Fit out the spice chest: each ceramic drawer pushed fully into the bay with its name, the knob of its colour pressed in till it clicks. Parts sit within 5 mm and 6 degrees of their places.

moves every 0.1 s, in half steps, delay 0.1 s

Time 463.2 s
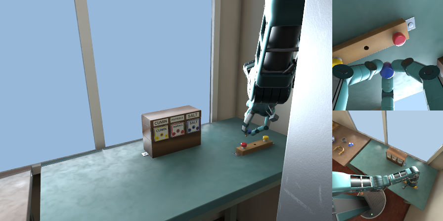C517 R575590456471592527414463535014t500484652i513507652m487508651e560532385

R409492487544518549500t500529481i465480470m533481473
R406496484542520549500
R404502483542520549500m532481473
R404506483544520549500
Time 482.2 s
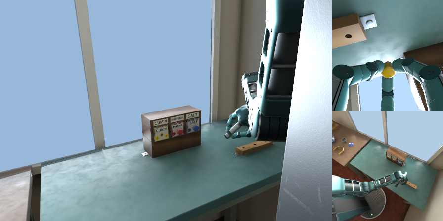C517 R555591450458575551416447509014t500486651i514508652m487508652e553545358

R399500460521520537500
R399498460519520536500
R399498462518520538500
R398498464520518541500
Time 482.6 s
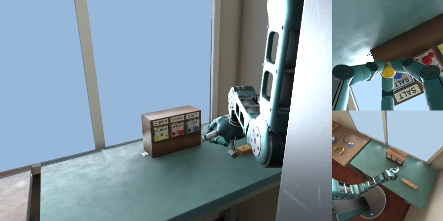C517 R534591442451555568433426511014t500486651i514508652m487508652e549548339

R397498466521518543500
R398496470520518545500
R403498481521518550500
R415498493523516550500i464480469m535481470
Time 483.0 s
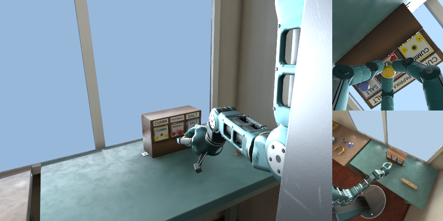C517 R512589435449528581461408507014t500486651i514508652m487508652e551547327

R440500507519512543500i464480469m535481470
R464500517513510530500i464480469m535481470
R485502514507506515500i464480469m535481470
Ri464480469m535481470
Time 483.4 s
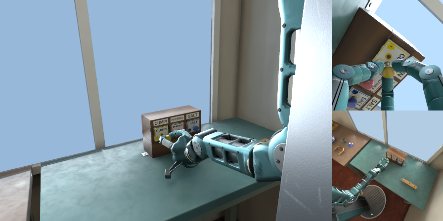C517 R499588436453502588490401497014t500486651i514508652m487508652e553547329

Ri464480469m535481470
Ri464480469m535482470
R499500502i464480469m535482470
R495502507498498499500i464480469m535482470
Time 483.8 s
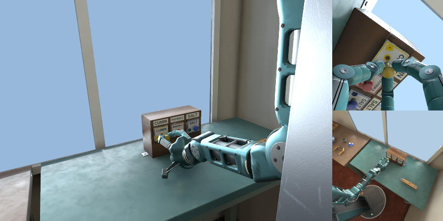C517 R498588437454499589492400495014t500486651i514508652m487508652e552547330

R493502513i464480469m535482471
R492502516i464480469m535482471
R492500516i464481469m536482471
R493498514i464481469m536482471
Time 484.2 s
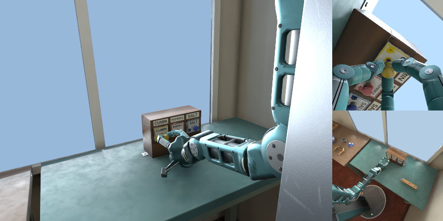C517 R497589439453500588492400496014t500486651i514508652m487508652e551547332

R494500511i464481469m536482470
R493500513i464481469m536482470
R493500513i464481469m536482470
R495500507i464481469m536482471
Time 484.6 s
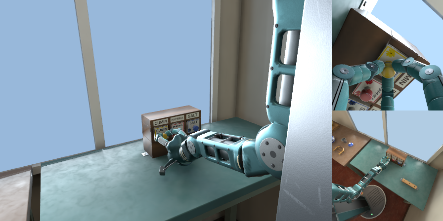C517 R496589442453500588492400496014t500486651i514508652m487508652e550548335

Ri464481470m536482471
Ri464481470m536482471
Ri464481470m536482471
R499500504i464481470m536482471
R497500509i464481470m536482471
R492500516i464481470m536482471
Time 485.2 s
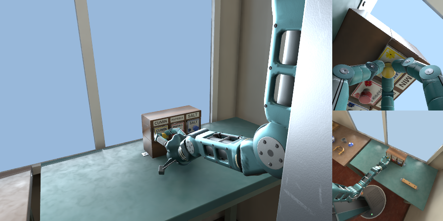C517 R495589442453500588492400496014t500486651i514508652m487508652e549548336

R488500523i464481470m536483471
R486498527i464481470m536483471
R486498529
hold
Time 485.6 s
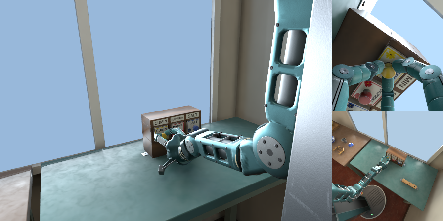C517 R495589442453500588492400496013t500486651i514508652m487508652e549548337

hold
R493500514
R499500504
R499500502
hold
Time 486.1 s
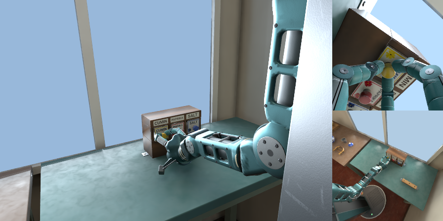C517 R495589442453500588492400496013t500486651i514508652m487508652e549548336

hold
R498500506t500521488i472484480m527484480
Rt500507497i490494495m510494495
Rt500499500i500500501m500500501
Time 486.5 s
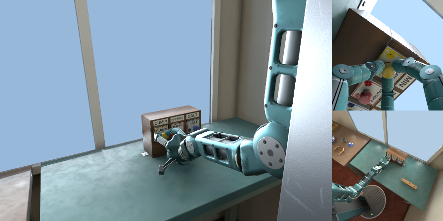C517 R495589442453500588492400496014t500486651i514508652m487508652e549548336

Rt500499500i501500500m499500500
R499500504t500498500i501501500m499501500
R501500498t500498499i501501499m499501499
R508500484t500494500i505503500m495503500
R515500469498502499500t500487500i511506499m489507499
